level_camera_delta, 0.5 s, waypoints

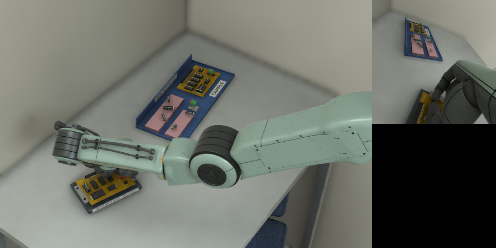R -166 1168 1034, -9 98 19, 86 -2 51, 0, tips 22 43 129, 25 68 131, 8 53 80, -13 50 71. Base. Camera 1193, 0 69 72, 100 -1 0

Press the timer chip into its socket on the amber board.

R502492494500500500503t500497500i499505500m500500507r500498508 B500500500
